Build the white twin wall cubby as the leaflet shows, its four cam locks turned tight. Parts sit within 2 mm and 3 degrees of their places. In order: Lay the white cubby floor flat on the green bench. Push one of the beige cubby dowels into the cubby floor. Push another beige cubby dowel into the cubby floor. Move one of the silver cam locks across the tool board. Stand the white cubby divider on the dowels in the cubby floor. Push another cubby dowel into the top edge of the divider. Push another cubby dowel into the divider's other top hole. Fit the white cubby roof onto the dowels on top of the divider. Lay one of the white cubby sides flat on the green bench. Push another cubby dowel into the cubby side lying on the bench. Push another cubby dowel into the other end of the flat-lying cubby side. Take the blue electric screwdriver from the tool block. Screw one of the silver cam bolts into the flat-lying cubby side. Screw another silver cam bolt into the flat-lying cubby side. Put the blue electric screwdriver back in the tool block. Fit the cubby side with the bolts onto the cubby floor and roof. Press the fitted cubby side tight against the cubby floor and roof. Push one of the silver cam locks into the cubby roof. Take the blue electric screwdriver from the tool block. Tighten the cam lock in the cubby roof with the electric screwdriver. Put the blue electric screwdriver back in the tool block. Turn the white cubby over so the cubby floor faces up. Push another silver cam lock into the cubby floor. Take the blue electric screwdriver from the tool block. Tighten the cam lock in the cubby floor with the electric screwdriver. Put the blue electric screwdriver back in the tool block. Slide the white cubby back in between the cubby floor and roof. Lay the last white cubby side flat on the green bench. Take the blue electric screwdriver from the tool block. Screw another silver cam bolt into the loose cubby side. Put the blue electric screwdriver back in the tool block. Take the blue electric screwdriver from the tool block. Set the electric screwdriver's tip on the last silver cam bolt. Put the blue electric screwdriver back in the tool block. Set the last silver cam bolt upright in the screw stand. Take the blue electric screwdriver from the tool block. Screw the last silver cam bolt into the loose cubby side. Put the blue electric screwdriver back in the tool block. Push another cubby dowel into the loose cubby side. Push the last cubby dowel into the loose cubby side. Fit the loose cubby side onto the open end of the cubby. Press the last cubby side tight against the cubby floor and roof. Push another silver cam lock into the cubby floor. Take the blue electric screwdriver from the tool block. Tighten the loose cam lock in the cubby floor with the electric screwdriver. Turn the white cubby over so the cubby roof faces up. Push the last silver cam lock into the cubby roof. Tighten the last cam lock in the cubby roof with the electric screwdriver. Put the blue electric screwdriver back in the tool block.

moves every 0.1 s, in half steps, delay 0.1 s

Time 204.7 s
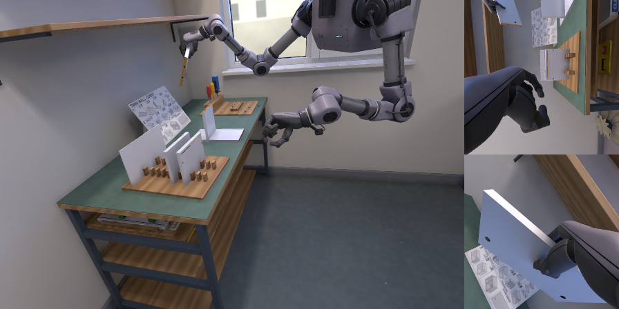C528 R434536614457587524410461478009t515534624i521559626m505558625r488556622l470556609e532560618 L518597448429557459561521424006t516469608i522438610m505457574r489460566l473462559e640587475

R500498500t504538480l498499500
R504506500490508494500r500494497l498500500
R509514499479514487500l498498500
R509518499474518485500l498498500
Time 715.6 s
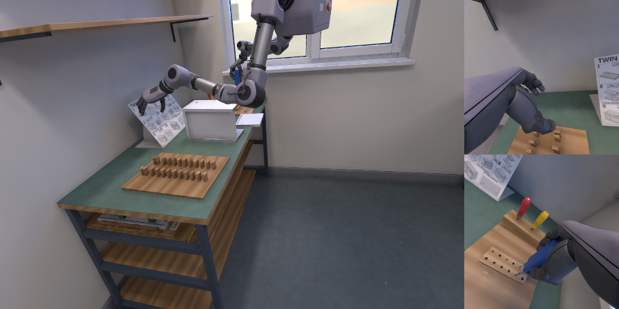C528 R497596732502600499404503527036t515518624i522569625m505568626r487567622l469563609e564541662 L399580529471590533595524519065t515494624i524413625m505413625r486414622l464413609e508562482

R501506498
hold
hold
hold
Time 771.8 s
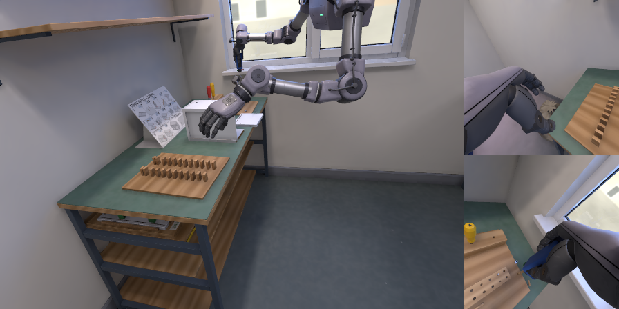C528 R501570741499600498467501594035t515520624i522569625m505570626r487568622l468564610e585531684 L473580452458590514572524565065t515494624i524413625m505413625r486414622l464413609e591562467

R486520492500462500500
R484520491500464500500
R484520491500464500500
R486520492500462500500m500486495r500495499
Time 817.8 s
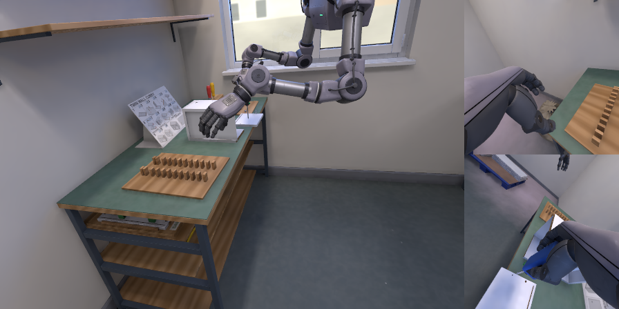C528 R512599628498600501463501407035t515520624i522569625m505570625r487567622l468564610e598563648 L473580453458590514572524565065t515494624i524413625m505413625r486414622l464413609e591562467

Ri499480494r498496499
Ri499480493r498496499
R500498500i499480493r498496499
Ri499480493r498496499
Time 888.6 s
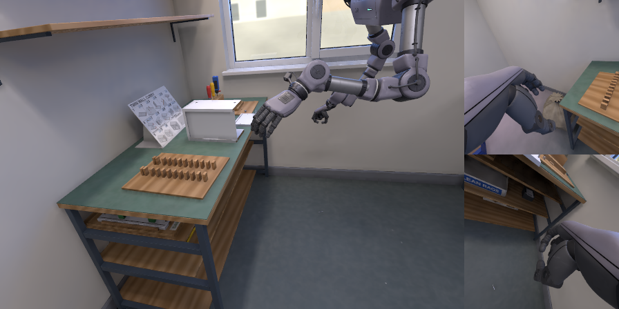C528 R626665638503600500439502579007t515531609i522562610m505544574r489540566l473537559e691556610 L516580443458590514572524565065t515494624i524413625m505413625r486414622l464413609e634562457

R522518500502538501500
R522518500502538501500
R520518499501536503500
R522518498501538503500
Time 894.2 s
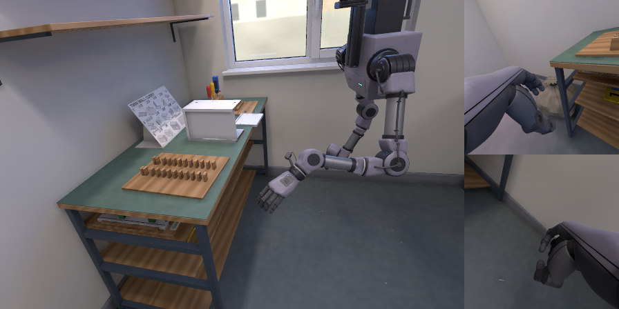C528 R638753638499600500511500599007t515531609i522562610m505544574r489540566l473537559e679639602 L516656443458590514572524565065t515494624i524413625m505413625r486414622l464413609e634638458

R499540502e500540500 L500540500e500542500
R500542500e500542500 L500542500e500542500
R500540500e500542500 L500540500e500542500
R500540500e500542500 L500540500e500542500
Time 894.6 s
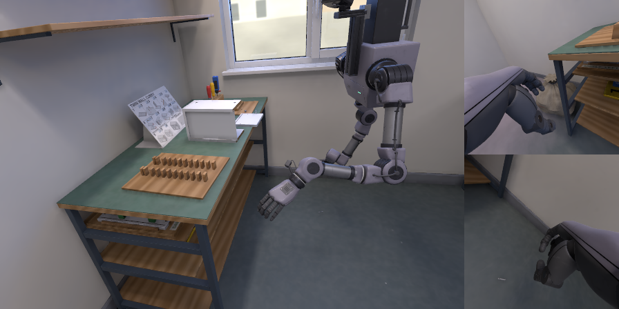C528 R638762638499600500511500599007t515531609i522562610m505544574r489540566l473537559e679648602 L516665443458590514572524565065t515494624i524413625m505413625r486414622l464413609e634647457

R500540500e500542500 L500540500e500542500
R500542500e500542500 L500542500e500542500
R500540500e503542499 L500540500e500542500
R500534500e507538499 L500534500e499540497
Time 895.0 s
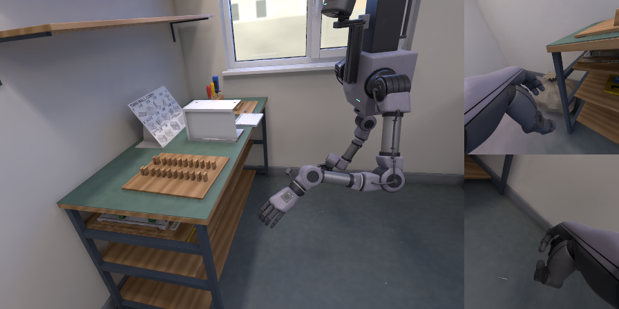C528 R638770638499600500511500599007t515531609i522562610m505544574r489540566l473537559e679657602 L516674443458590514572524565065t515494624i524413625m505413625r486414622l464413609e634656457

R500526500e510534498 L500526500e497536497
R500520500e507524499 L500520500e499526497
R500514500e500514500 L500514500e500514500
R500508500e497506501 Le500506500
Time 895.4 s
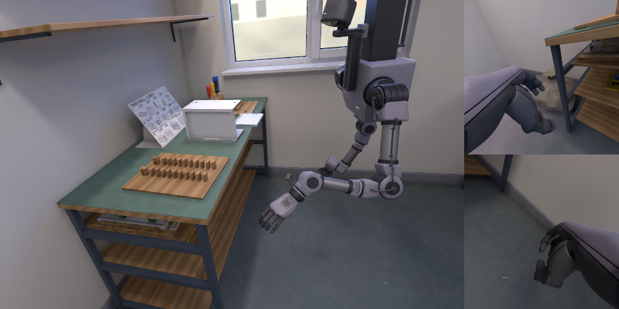C528 R638776638499600500511500599007t515531609i522562610m505544574r489540566l473537559e681662602 L516679443458590514572524565065t515494624i524413625m505413625r486414622l464413609e634662457

hold
hold
hold
R500504500 L500504500
R500510500e498512499 L500512500e500510500
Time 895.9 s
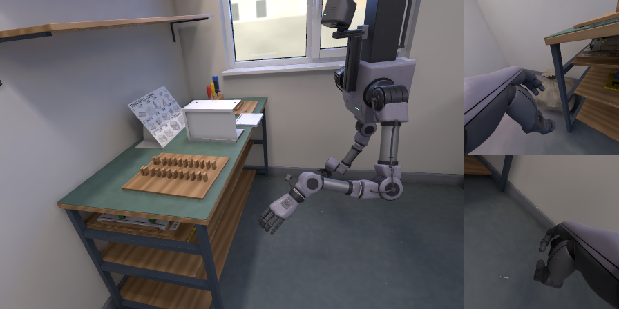C528 R638776638499600500511500599007t515531609i522562610m505544574r489540566l473537559e680662602 L516679443458590514572524565065t515494624i524413625m505413625r486414622l464413609e634662457

R500520500e500522500 L500522500e500522500
R500532500e502534501 L500532500e500534500
R500540500e500540500 L500540500e500540500
R500548500e496544500 L500548500e501544503
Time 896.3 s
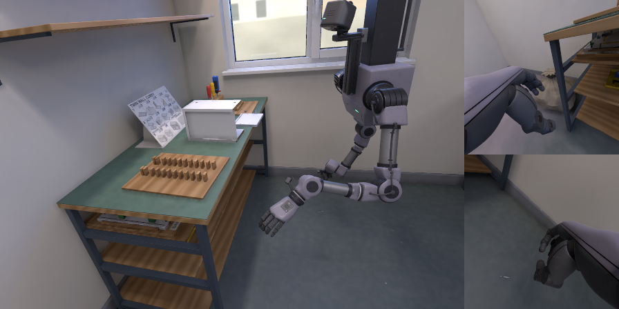C528 R638782638499600500511500599007t515531609i522562610m505544574r489540566l473537559e680669602 L516685443458590514572524565065t515494624i524413625m505413625r486414622l464413609e634669457

R500554500e488546502 L500554500e503544503
R500550500e491546501 L500552500e501544503
R500542500e498542499 L500542500e500542500
R502542501e500542500 L500542500e500542500
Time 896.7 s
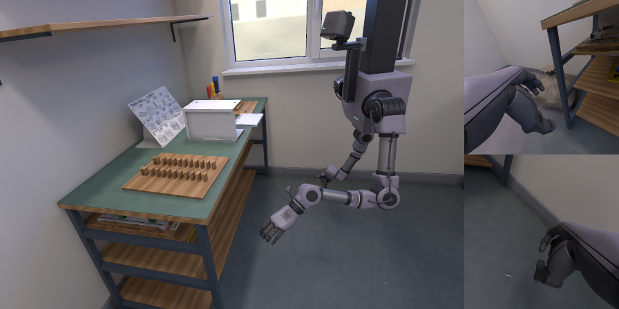C528 R638792638499600500511500599007t515531609i522562610m505544574r489540566l473537559e679678602 L516696443458590514572524565065t515494624i524413625m505413625r486414622l464413609e634678457

R500542500e500542500 L500542500e500542500
R500540500e503542499 L500540500e500542500
R500542500e500542500 L500540500e500542500
R501540498e500540500 L500540500e500540500
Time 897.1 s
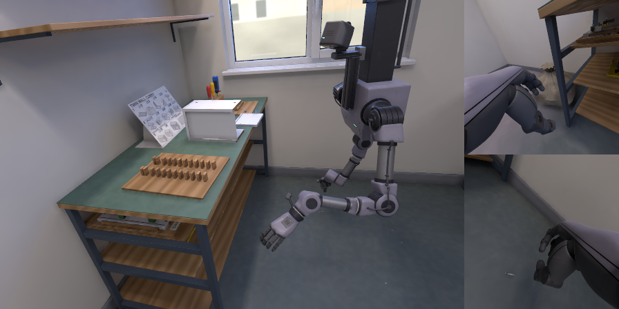C528 R638801638499600500511500599007t515531609i522562610m505544574r489540566l473537559e679687602 L516704443458590514572524565065t515494624i524413625m505413625r486414622l464413609e634687457

R500542500e498542499 L500544500e500542500
R500540500e500542500 L500540500e500542500
R500544500e500544500 L500544500e500542500
R500542500e500542500 L500542500e500542500
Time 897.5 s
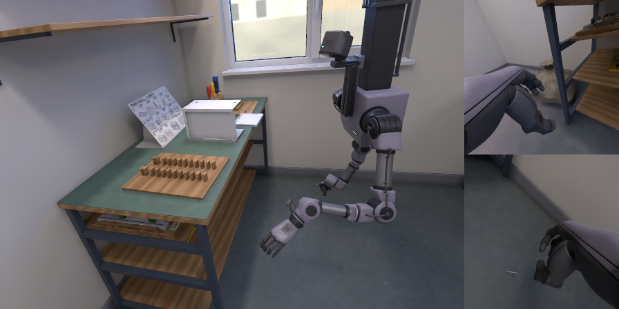C528 R638810638499600500511500599007t515531609i522562610m505544574r489540566l473537559e679696602 L516713443458590514572524565065t515494624i524413625m505413625r486414622l464413609e634696457

R500540500e502542501 L500542500e500542500
R500538500e502540501 L500538500e500542500
R500540500e500542500 L500540500e500540500
R500542500e498542499 L500542500e500540500
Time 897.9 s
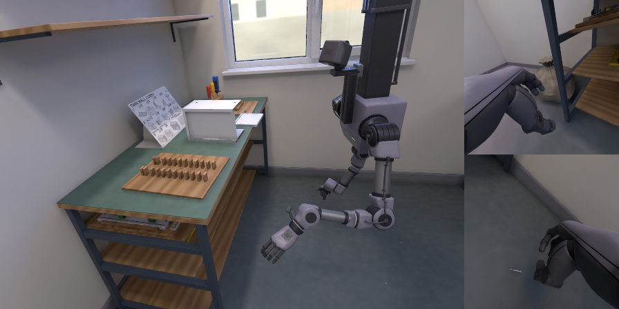C528 R638819638499600500511500599007t515531609i522562610m505544574r489540566l473537559e679705602 L516722443458590514572524565065t515494624i524413625m505413625r486414622l464413609e634705457

R500544500e498542499 L500544500e500542500
R500542500e500542500 L500540500e500542500
R500540500e500542500 L500540500e500542500
R500540500e500542500 L500540500e500542500
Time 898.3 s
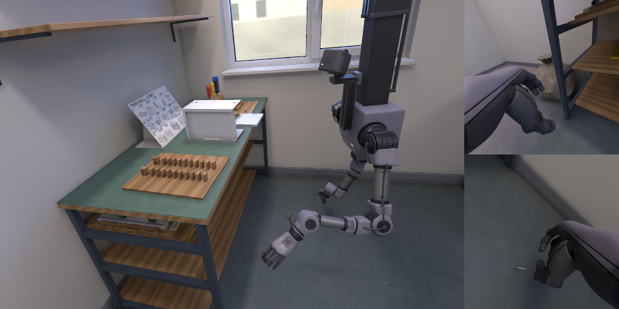C528 R638828638499600500511500599007t515531609i522562610m505544574r489540566l473537559e679714602 L516731443458590514572524565065t515494624i524413625m505413625r486414622l464413609e634714457

R500536500e504538500 L500536500e499540497
R500528500e512536498 L500528500e498540495
R502516501e510522498 L500516500e497526497
hold
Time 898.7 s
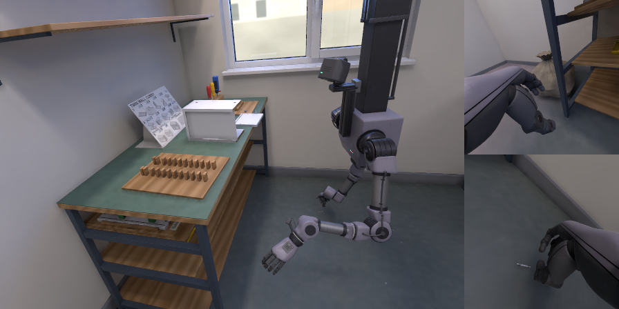C528 R638835638499600500511500599007t515531609i522562610m505544574r489540566l473537559e681721602 L516738443458590514572524565065t515494624i524413625m505413625r486414622l464413609e634721457

R500502500
hold
hold
L500502500
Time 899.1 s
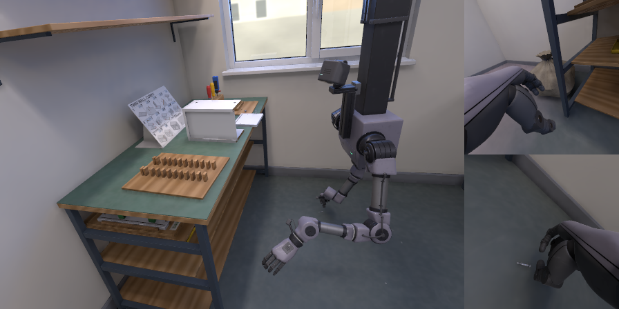C528 R638835638499600500511500599007t515531609i522562610m505544574r489540566l473537559e680721602 L516738443458590514572524565065t515494624i524413625m505413625r486414622l464413609e634721457

R500504500498500499500
R500516500496500498500
R497528501494498498500
R497534503493498497500
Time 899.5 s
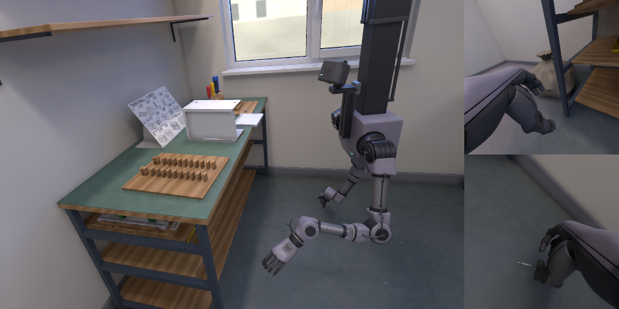C528 R638837638500600498511502599007t515531609i522562610m505544574r489540566l473537559e678722603 L516739443458590514572524565065t515494624i524413625m505413625r486414622l464413609e634721457

R497536503492498499500
R501534503492498499500
R501534503492498499500
R499532502492498499500
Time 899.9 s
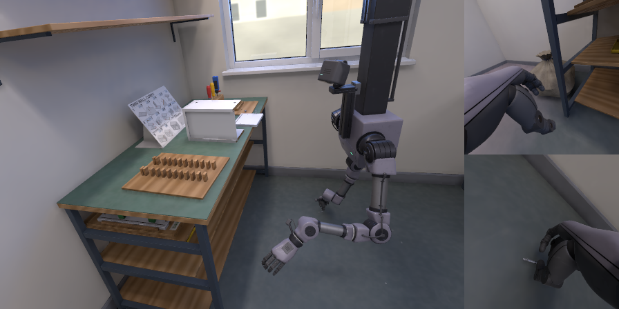C528 R638845638501600493509507599007t515531609i522562610m505544574r489540566l473537559e670725605 L516739443458590514572524565065t515494624i524413625m505413625r486414622l464413609e634721457

R499528502493500497500
R500520500494500498500
R498510499
R500504500
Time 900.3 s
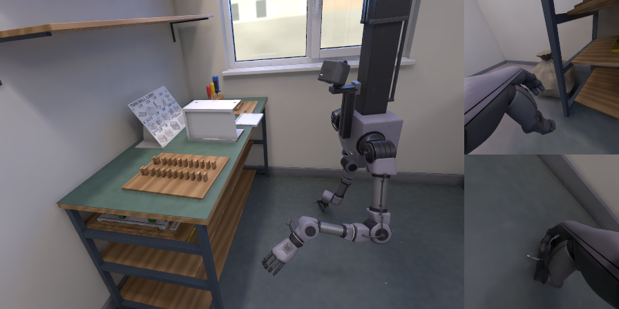C528 R638850638503599488509512599007t515531609i522562610m505544574r489540566l473537559e665726606 L515739443458590514572524565065t515494624i524413625m505413625r486414622l464413609e634721457

hold
hold
R500500500
hold
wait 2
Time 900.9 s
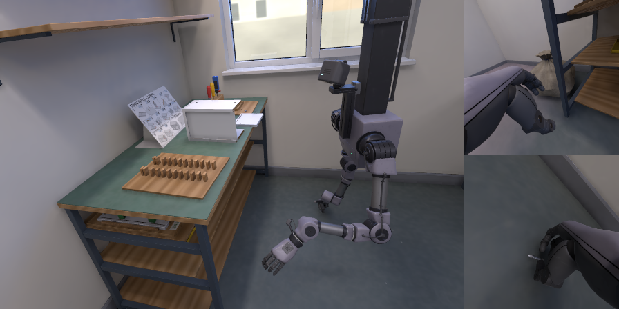C528 R638850638503599488509512599007t515531609i522562610m505544574r489540566l473537559e664727606 L516739443458590514572524565065t515494624i524413625m505413625r486414622l464413609e634721457

R500504500
R500508500
R500510500
R500510500
R500510500
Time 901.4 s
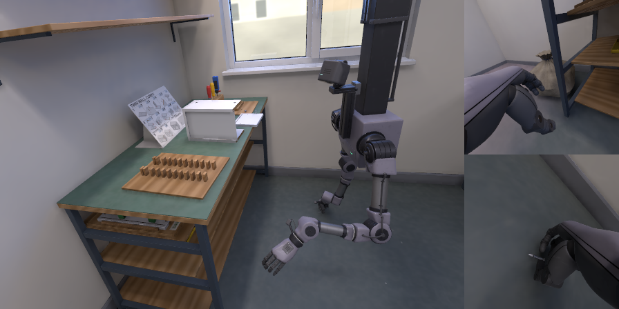C528 R638852638503599488509512599007t515531609i522562610m505544574r489540566l473537559e661727607 L516739443458590514572524565065t515494624i524413625m505413625r486414622l464413609e634721457

R500510500
hold
hold
hold
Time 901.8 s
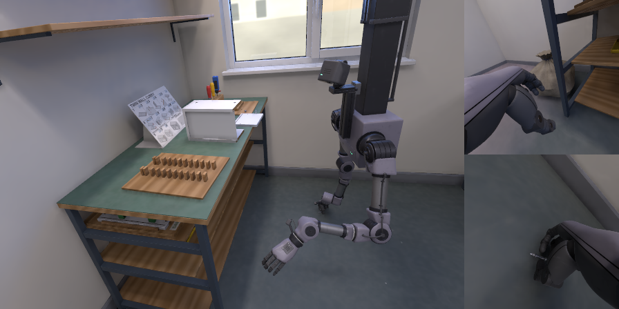C528 R638853638503599488509511599007t515531609i522561609m505544574r489540566l473537559e658728607 L516739443458590514572524565065t515494624i524413625m505413625r486414622l464413609e634721457

hold
Ri500502501
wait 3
R498504499i500502501
R498506499
R498506499
hold
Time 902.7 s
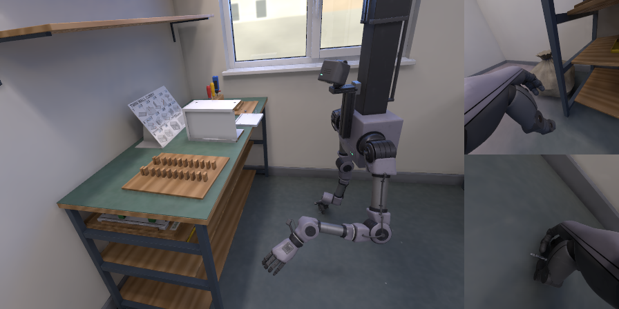C528 R638854639503599489509511599006t515531609i522560608m505544574r489540566l473537559e657728607 L516739443458590514572524565065t515494624i524413625m505413625r486414622l464413609e634721457

Ri500504503
Ri500505504
hold
Ri500506505
hold
R499504497502500501500i500507505
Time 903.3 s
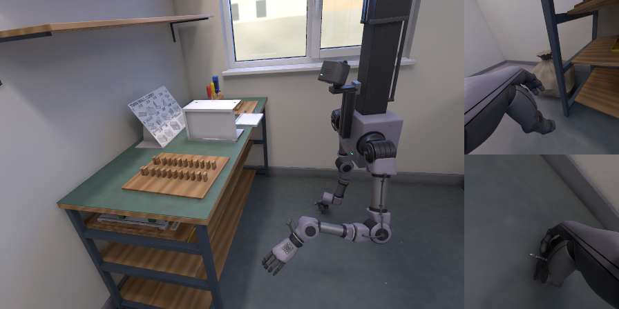C528 R638854639502599489509511599006t515531609i522560608m505544574r489540566l473537559e657728607 L516739443458590514572524565065t515494624i524413625m505413625r486414622l464413609e634721457

R498504495504500500500
hold
R499504497500500500500t500502500i500503504
Rt500506500i499497502
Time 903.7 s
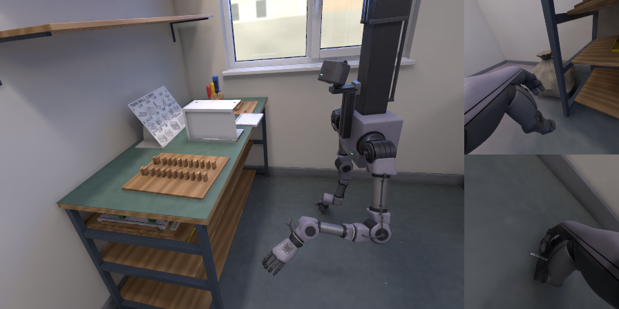C528 R638854638502600492509508599006t515531609i522561608m505544574r489540566l473537559e656728607 L516739443458590514572524565065t515494624i524413625m505413625r486414622l464413609e634721457

hold
Ri499496501
Rt500503500i499496501
Rt500503500
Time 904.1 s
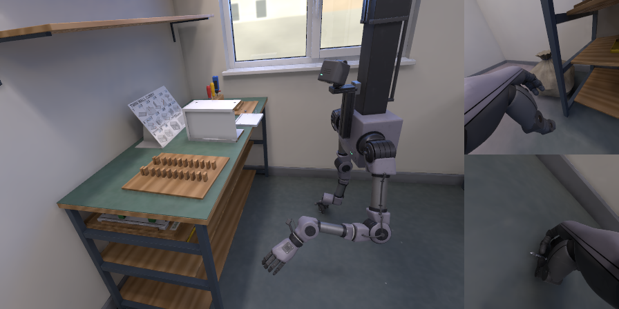C528 R638854640502600492509508599000t515537609i522556609m505544574r489540566l473537559e656728607 L516739443458590514572524565065t515494624i524413625m505413625r486414622l464413609e634721457

Ri499496501
Rt501504500i500496501
Rt501499500i500501501
Rt501503498i500498499m500500499
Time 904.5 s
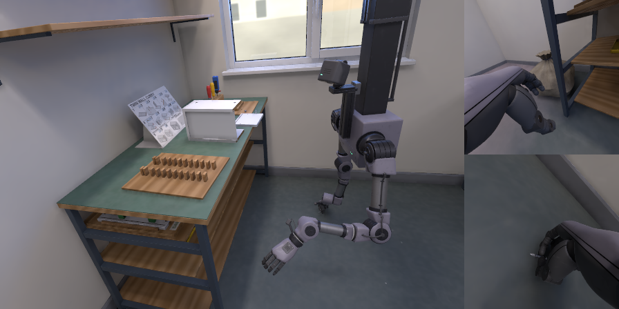C528 R638854639502600492509508599000t515538609i521553609m505544574r489540566l473537559e656728607 L516739443458590514572524565065t515494624i524413625m505413625r486414622l464413609e634721457

Rt501505497i500497498m500500497r500500497l500500498
Ri500495498
Rt501505498m500500497r500500497l500500497
Rt501505498i499494498m500500497r500500497
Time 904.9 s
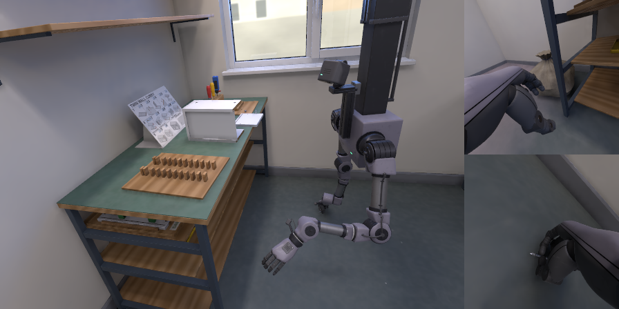C528 R638854639502600492509508599000t515539607i522554609m505544571r489540563l473537557e656728607 L516739443458590514572524565065t515494624i524413625m505413625r486414622l464413609e634721457

Rt501506498i499494497m500500497r500500497l500500498
Rt501506497i499493496m500500497l500500498
R499496491m500500497r500501497l500500498
R499488491
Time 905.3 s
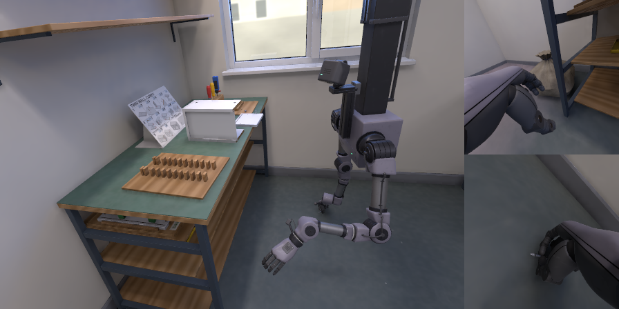C528 R638853639502600491509508599000t515540607i521554609m505544568r489540560l473538555e657728607 L516739443458590514572524565065t515494624i524413625m505413625r486414622l464413609e634721457

R500482494m500500497r500501497l500501498
R503480499
R501474503t502506498m500500497r500501498l500501498
R499470502
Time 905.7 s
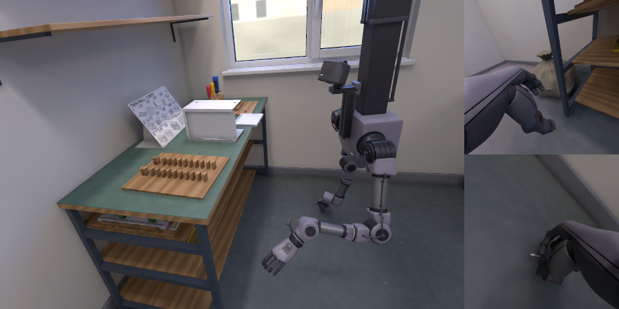C528 R638849638502600491509509599000t515540607i521554609m505544564r488541557l473538553e666726605 L516739443458590514572524565065t515494624i524413625m505413625r486414622l464413609e634721457

R500476500
R501486498i499492495m500501499r500501499l500501499
hold
hold
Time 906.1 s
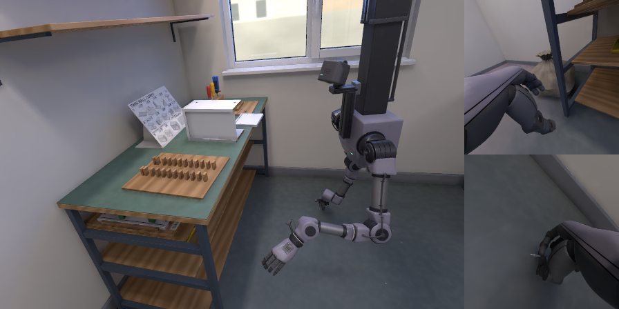C528 R638845638502600491509509599000t515540607i521554609m505545563r488543555l472539551e671725605 L516739442458590514572524565065t515494624i524413625m505413625r486414622l464413609e634721457

hold
hold
R500500500
hold
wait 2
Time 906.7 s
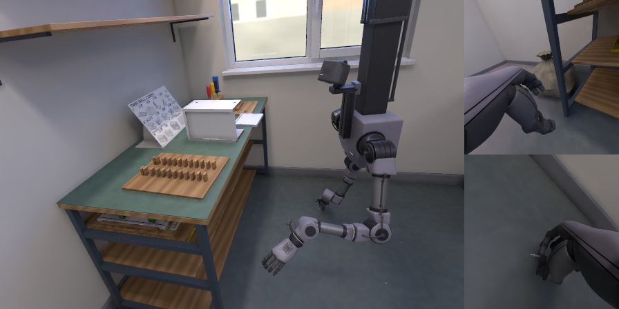C528 R638845638502600491509509599000t515540607i521554609m505545563r488543555l472540551e671725605 L516739443458590514572524565065t515494624i524413625m505413625r486414622l464413609e634721457

R500496500 L500498500
R500490500e500492500 L500492500e500492500
R500484500e498484499 L500484500e500484500
R500478500e496478500 L500476500e500476500
R500472500e498470499 L500470500e500470500
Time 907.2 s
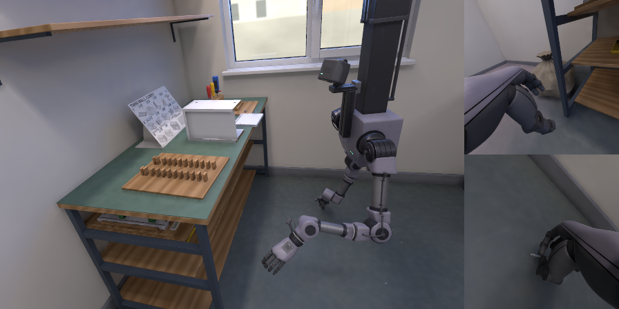C528 R638843638502600491509509599000t515540607i521554609m505545563r488543555l472540551e671722605 L516736443458590514572524565065t515494624i524413625m505413625r486414622l464413609e634718457

R500466500e498464499 L500466500e500464500
R500460500e500460500 L500460500e500460500
R500452500e504456500 L500454500e498456499
R500448500e512454498 L500448500e499456497
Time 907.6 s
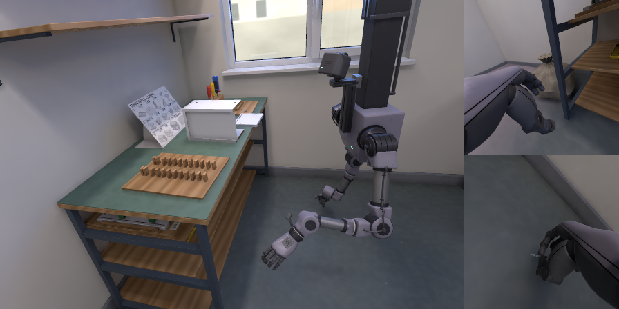C528 R638835638502600491509509599000t515540607i521554609m505545563r488543555l472540551e672713605 L516728443458590514572524565065t515494624i524413625m505413625r486414622l464413609e633710457

R500448500t502505498i499492494l500501500e512454498 L500448500e499456497
R500458500e503458499 L500458500e500458500
R500458500e500458500 L500458500e500458500
R500458500e500458500 L500458500e500458500
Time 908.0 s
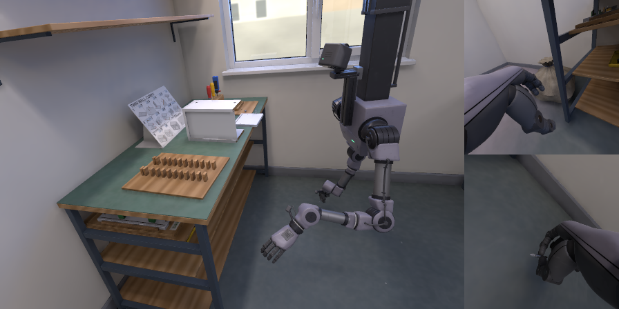C528 R638824638502600491509509599000t515540607i521554609m505545563r488543555l472540551e673704605 L516718443458590514572524565065t515494624i524413625m505413625r486414622l464413609e633700456

R500458500e500458500 L500458500e500458500
R500460500e496460500 L500462500e500458500
R500460500e497460501 L500460500e500458500
R500456500e500458500 L500456500e500458500
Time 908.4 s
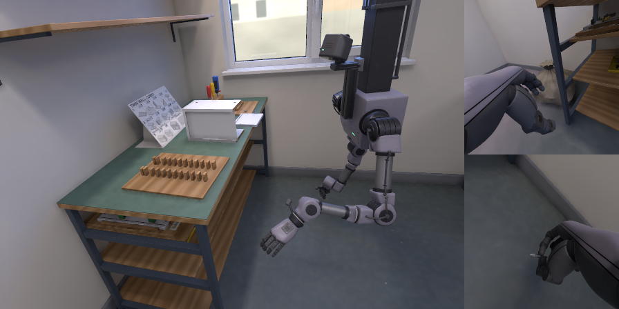C528 R638815638502600491509509599000t515540607i521554609m505545563r488543555l472540551e673695605 L516709443458590514572524565065t515494624i524413625m505413625r486414622l464413609e633691456

R500458500e498458499 L500458500e500458500
R500458500e500458500 L500458500e500458500
R498458499e500458500 L500460500e500458500
R500458500e498458499 L500458500e500458500
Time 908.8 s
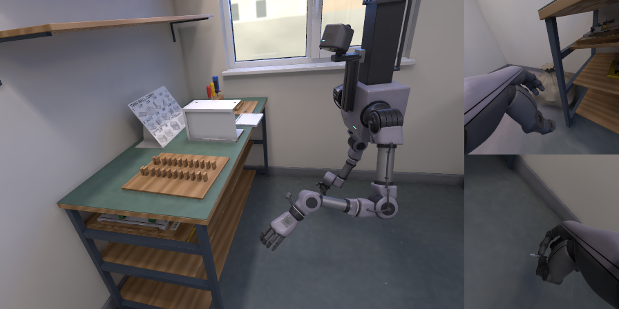C528 R638806638502600491509509599000t515540607i521554609m505545563r488543555l472540551e673685605 L516699443458590514572524565065t515494624i524413625m505413625r486414622l464413609e633682456

R500458500e500458500 L500458500e500458500
R500458500e500458500 L500458500e500458500
R500460500e498460499 L500460500e500458500
R500462500e497460501 L500460500e500460500
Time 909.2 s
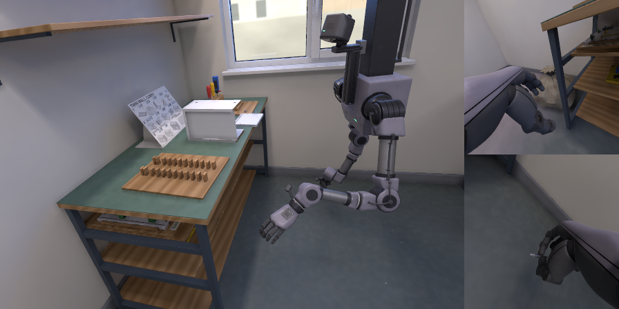C528 R638797638502600491509509599000t515540607i521554609m505545563r488543555l472540551e673676605 L516690443458590514572524565065t515494624i524413625m505413625r486414622l464413609e633673456

R500460500t502504499i499491493e498460499 L500460500e500460500
R500456500e503458499 L500456500e500458500
R500458500e502458501 L500458500e500458500
R500460500e498458499 L500460500e500458500
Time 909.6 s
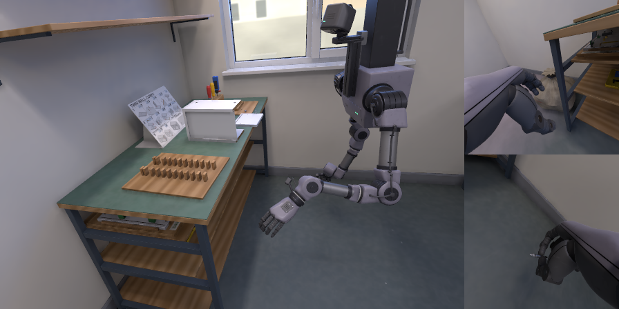C528 R638788638502600491509509599000t515539608i521553609m505545563r488543555l472540551e673667605 L516681443458590514572524565065t515494624i524413625m505413625r486414622l464413609e633664456

R500458500e500458500 L500458500e500458500
R499458502e500458500 L500460500e500458500
R500456500e502458501 L500456500e500458500
R500460500e498460499 L500460500e500460500
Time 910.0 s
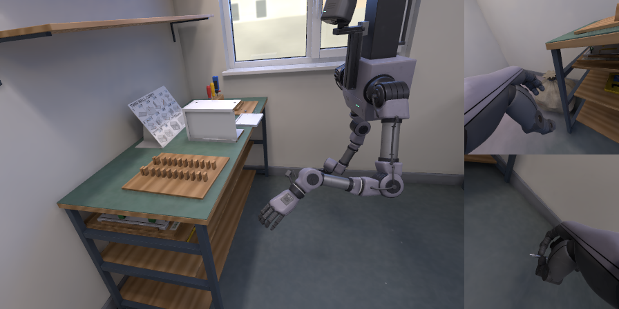C528 R638779638502600491509509599000t515539608i521553609m505545563r488543555l472540551e673658605 L516672443458590514572524565065t515494624i524413625m505413625r486414622l464413609e633655456

R500460500e500460500 L500460500e500460500
R500462500e497460501 L500462500e500460500
R500460500e498460499 L500460500e500460500
R500460500e498460499 L500462500e500460500
